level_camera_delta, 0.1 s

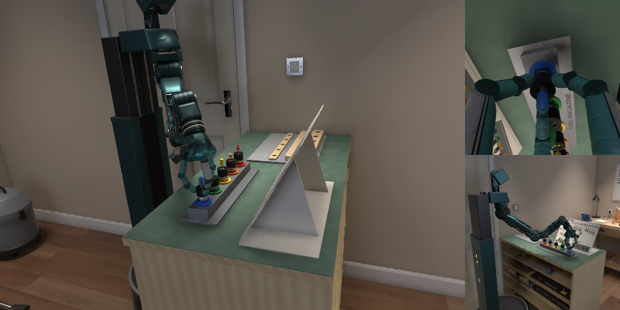R -111 383 826, 1 100 0, -46 1 89, 28, tips 0 -22 151, 19 11 151, -20 11 151. Base. Camera 1332, -2 33 94, 100 7 0

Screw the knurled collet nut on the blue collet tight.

R501499500500500501485t500515493i481489489m520488489 B500500500
